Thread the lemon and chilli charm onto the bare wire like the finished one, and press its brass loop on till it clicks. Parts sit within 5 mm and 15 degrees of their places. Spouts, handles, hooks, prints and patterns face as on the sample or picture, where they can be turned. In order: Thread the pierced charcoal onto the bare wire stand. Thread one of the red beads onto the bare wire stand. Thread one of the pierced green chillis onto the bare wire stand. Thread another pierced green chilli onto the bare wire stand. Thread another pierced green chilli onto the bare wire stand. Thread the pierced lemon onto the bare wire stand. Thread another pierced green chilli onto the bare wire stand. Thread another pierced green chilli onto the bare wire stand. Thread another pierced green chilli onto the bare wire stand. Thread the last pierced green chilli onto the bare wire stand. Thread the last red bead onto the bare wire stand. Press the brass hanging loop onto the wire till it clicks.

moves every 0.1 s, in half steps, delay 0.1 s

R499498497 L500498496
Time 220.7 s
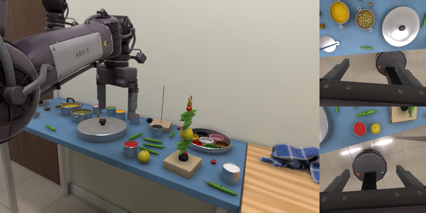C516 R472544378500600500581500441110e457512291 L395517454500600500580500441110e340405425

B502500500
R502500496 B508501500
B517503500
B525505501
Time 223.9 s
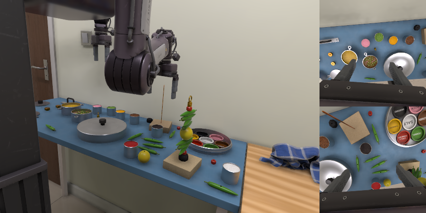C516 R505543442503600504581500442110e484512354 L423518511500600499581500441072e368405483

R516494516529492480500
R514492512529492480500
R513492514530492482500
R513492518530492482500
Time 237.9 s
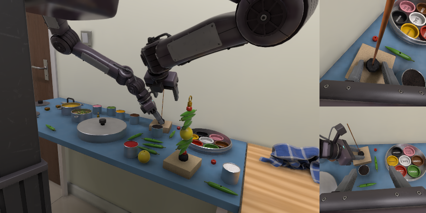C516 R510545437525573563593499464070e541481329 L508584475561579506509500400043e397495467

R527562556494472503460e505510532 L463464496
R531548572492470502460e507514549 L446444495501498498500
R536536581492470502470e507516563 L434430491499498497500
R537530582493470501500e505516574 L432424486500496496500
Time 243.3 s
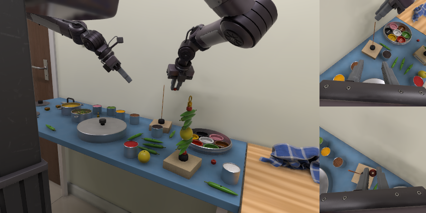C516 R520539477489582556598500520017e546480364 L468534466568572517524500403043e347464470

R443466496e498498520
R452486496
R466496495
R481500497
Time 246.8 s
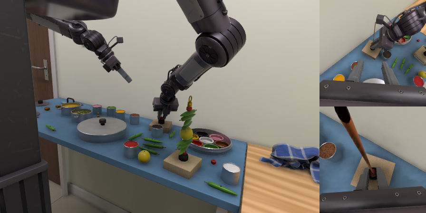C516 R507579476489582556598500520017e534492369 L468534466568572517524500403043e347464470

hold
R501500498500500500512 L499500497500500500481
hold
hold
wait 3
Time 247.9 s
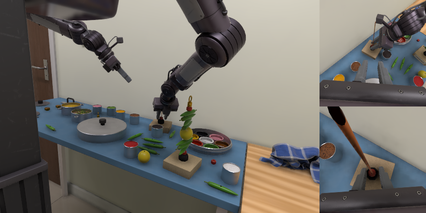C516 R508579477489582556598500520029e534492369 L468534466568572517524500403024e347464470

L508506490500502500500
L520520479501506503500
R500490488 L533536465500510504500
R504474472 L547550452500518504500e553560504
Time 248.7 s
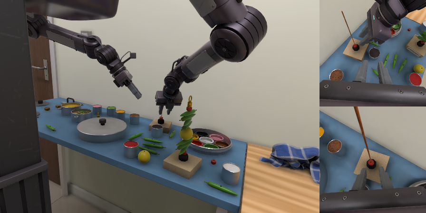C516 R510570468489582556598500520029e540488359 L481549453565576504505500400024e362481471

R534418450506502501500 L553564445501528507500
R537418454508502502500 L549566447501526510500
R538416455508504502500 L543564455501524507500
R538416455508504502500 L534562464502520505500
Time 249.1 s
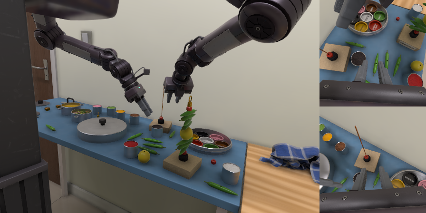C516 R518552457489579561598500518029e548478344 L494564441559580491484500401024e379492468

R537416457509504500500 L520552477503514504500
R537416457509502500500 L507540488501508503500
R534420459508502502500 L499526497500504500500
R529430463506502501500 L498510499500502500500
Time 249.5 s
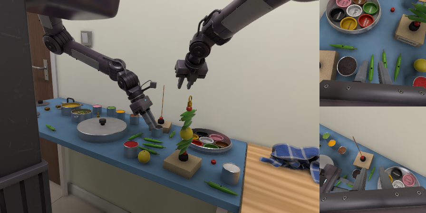C516 R528531445490574566599500515029e552463329 L500577435555582484472500404024e390496465

R524446472504502500500
R518460480
R509476487 L497498501
R502488496
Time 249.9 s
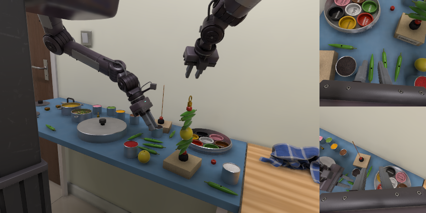C516 R533520440491572568599500514029e552451320 L500577435555582484471500404024e390497465

hold
hold
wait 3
R496500500 L496498500
hold
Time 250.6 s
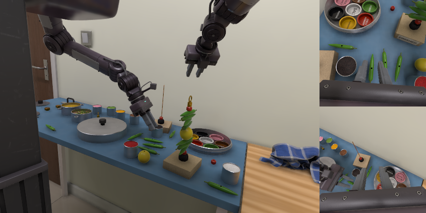C516 R534519440491572568599500514029e552450320 L500577435555582484472500404024e390496465

hold
L497500501
hold
L497502501
L497516501
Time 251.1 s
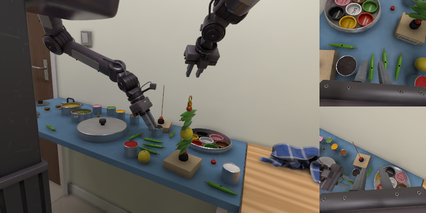C516 R533520440491572568599500514029e552450320 L499578436555582484472500404024e390496465

L497536501
L497546501e518506492
L497548501
L497540501
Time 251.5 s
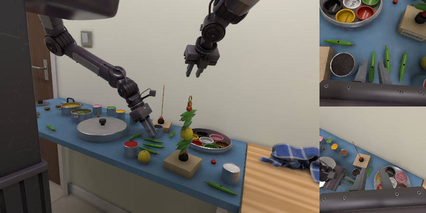C516 R533520440491572568599500514029e552450320 L499586436555582484471500404024e392498463

L496528498
L496514500
hold
hold
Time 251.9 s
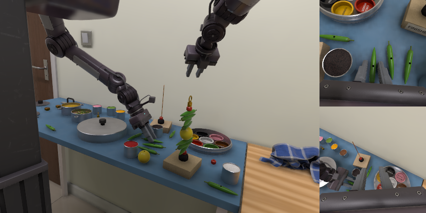C516 R533520440491572568599500514029e552450320 L499591436555582484471500404024e394499461

hold
L498498499500500500487
hold
hold
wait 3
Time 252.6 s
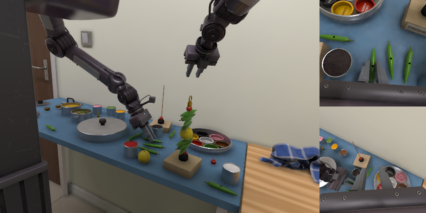C516 R533520440491572568599500514029e552450320 L499591436555582484471500404013e394499461

L497498501500500500497
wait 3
L498474499
L497448501
L498422508
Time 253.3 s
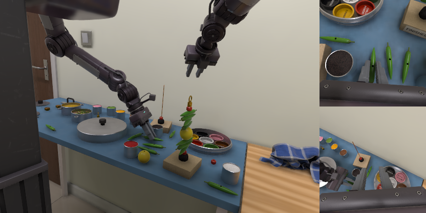C516 R533520440491572568599500514029e552450320 L499587436555582484472500404013e394499462

L497406514
L499398522e484470537
L500400530e491468538
L500402537e492468535
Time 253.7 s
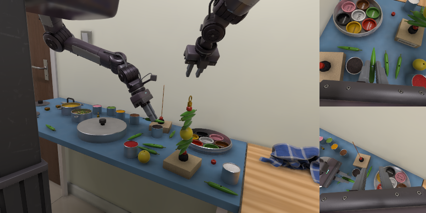C516 R533520440491572568599500514029e552450320 L499567440555582484472501404013e389493468

L500402541500498500500e496468532
L501404544498496499500
L502408547498496499500
L510418558500496500500
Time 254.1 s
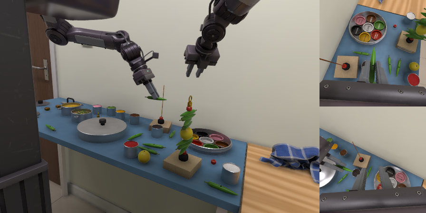C516 R533520440491572568599500514029e552450320 L500548448555582485473500404013e387486476

L518432571500496500500
L526456573500496500500
L528478570
L523494554
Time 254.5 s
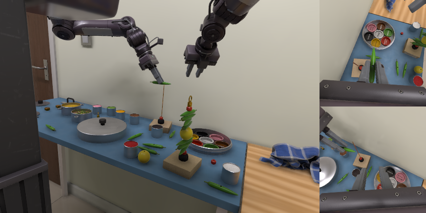C516 R533520440491572568599500514029e552450320 L505533465556582487477500403013e391480481

L515500535500498500500
L505500516
hold
hold
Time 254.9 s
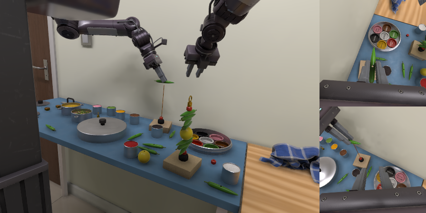C516 R533520440491572568599500514029e552450320 L508533472556582487478500403013e394479482

L497498501
hold
L498500504
L499502506
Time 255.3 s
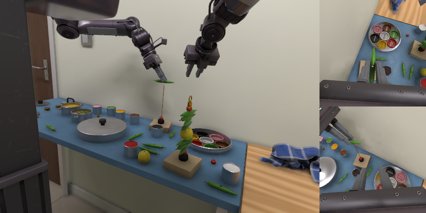C516 R533520440491572568599500514029e552450320 L508533472556582487478500403013e394479482

L498504508
L499502506
L499502506
L499502506
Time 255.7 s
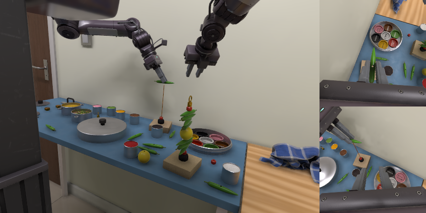C516 R533520440491572568599500514029e552450320 L508533474556582487478500403013e395479482

L497504505
L498506504
L497508501
L496508500
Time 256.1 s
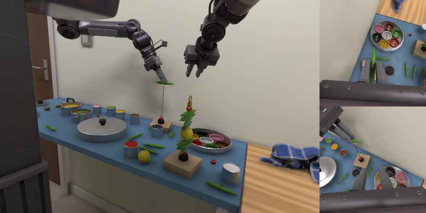C516 R533520440491572568599500514029e552450320 L509535475556582487478500403013e395479482

L496508500
L497508501
L498504499
hold
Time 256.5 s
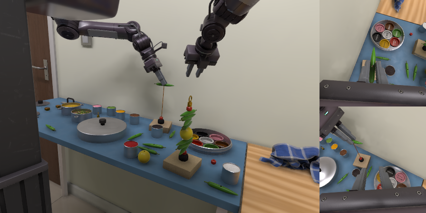C516 R533520440491572568599500514029e552450320 L509537475556582487478500403013e395479482

hold
L496522498
L496550498
L496574500
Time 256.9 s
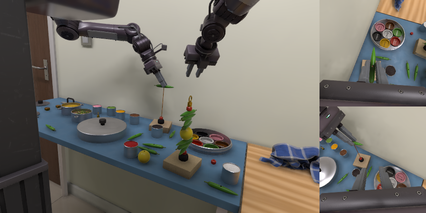C516 R533520440491572568599500514029e552450320 L509540475556582487478500403013e395480481

L497588501e510518485
L497594501
L496592500
L496586498
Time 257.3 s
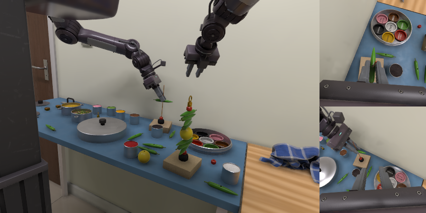C516 R533520440491572568599500514029e552450320 L509559475556582487477500403013e396484478

L496578498
L496558500
L496538500
L498518499
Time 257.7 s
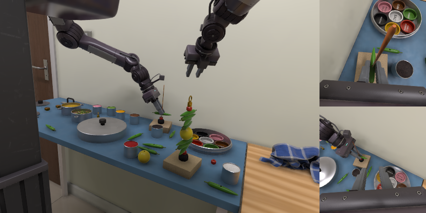C516 R533520440491572568599500514029e552450320 L508574475556582487477500403013e400489473

hold
hold
L497500501500500500512
hold
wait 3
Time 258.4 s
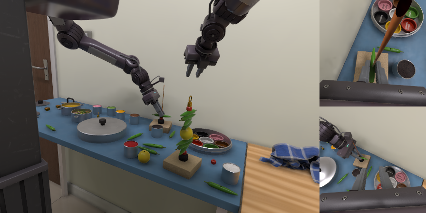C516 R533520440491572568599500514029e552450320 L509576475556582487477500403013e401490473

hold
hold
hold
L494494499
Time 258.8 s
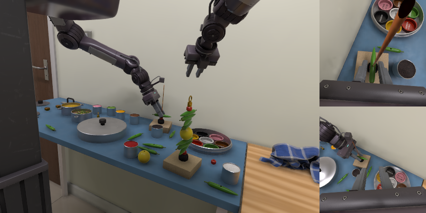C516 R533520440491572568599500514029e552450320 L509576475556582487477500403025e401490472

L479480500
L464464499
L454456475
L453456445
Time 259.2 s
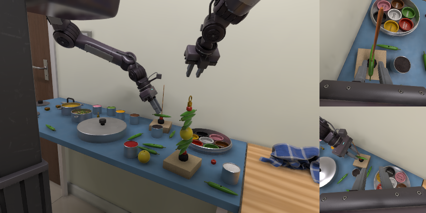C516 R534520440491572568599500514029e552450320 L505572475556582487478500403025e395489474

L471476416
L491496399e491516484
L504508393500498500500e504522480
L507510395500496500500
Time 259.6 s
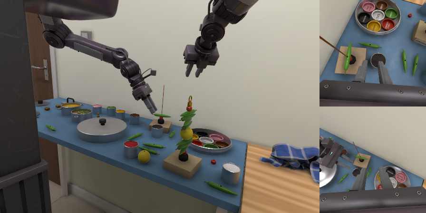C516 R533520440491572568599500514029e552450320 L498566458556582487478500403025e386490472

L507512395500496500500
L506514398
L502522412
L502532430
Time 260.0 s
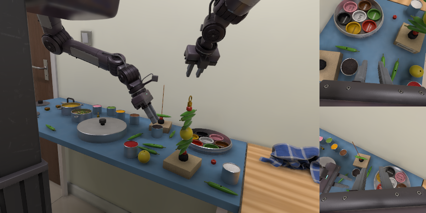C516 R533520440491572568599500514029e552450320 L501570433556582489480500402025e389496465

L499536456
L497532480
L498518495
hold
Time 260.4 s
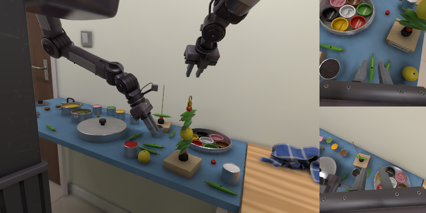C516 R533520440491572568599500514029e552450320 L501577424556582489480500402025e391500460

hold
hold
L496518498
L496538498
L496546498
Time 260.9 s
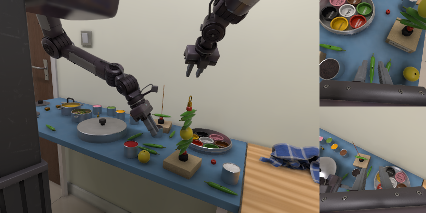C516 R533520440491572568599500514029e552450320 L501579424556582489480500402025e392501459

L496546498e516506491
L496540500e515504493
L497526501e511504492
L496514498e507502495
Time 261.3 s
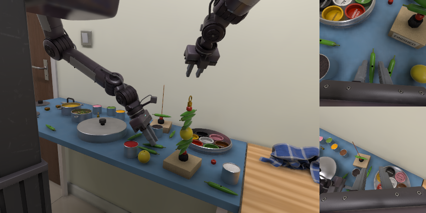C516 R533520440491572568599500514029e552450320 L501589424556582489480500402025e395502457

hold
hold
hold
L497498501500498500486
hold
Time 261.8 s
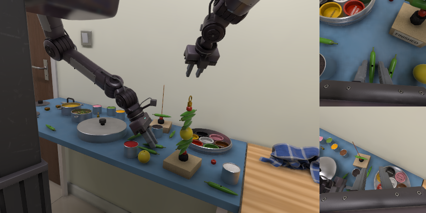C516 R533520440491572568599500514029e552450320 L501591424556582489480500402025e395502456

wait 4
L498498499500500500497
hold
hold
L499476502
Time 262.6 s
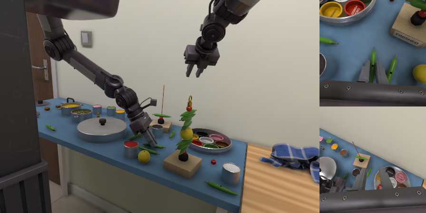C516 R533520440491572568599500514029e552450320 L501591424556582489481500402013e395502456

L499450506
L501428519
L505414532501502498500
L510416549
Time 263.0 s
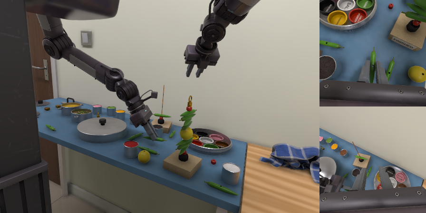C516 R533520440491572568599500514029e552450320 L502581426556582489481500402013e393501459

L516424563500502500500e504474539
L519434574e513472539
L519442581500502500500
L517442582
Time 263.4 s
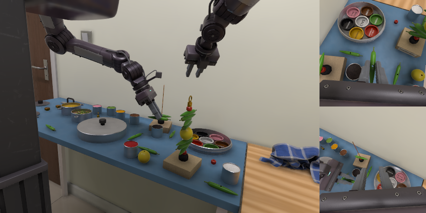C516 R533520440491572568599500514029e552450320 L505564440556582489479501402013e392495467

L511436576500502500500
L498422558
L483412539500502500500
L474410527
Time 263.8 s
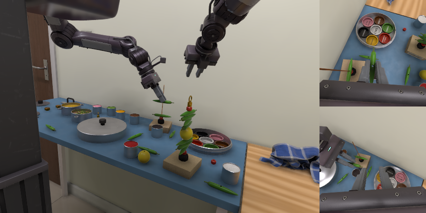C516 R533520440491572568599500514029e552450320 L508550456556582488478501402013e393489474

L475416525e491464529
L494444540
L513476555
L520494552
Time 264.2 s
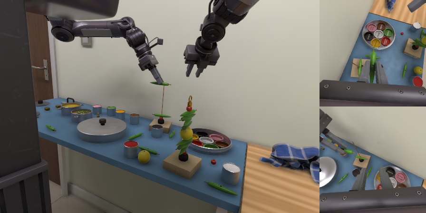C516 R533519440491572568599500514029e552450320 L504533463556582488478501402013e391482480

L516500538
L507500517
hold
L495498497
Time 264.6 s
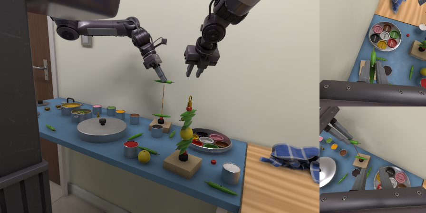C516 R534520440491572568599500514029e552450320 L508532472556582488478500403013e394480481

hold
L497500501
L500502504
L501504507
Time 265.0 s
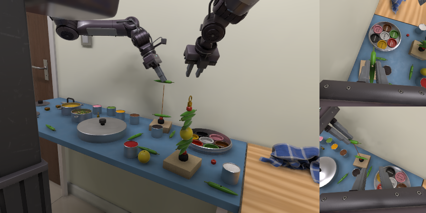C516 R533520440491572568599500514029e552450320 L508532472556582488478501403013e394480481

L500504509
L497504510
L498504508
L496504507
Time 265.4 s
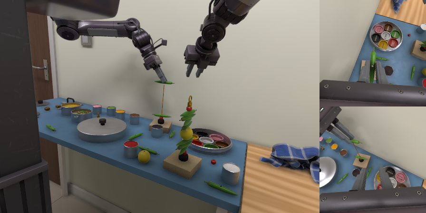C516 R533520440491572568599500514029e552450320 L508533474556582488478501403013e395480481

L498506504
L497510501
L496510498
L496510500
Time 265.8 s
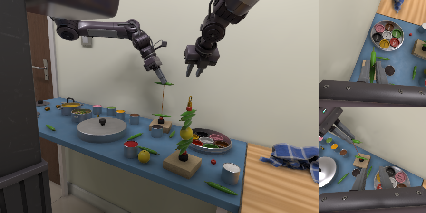C516 R533520440491572568599500514029e552450320 L508535475556582488478501403013e395480481

hold
hold
hold
L498522499
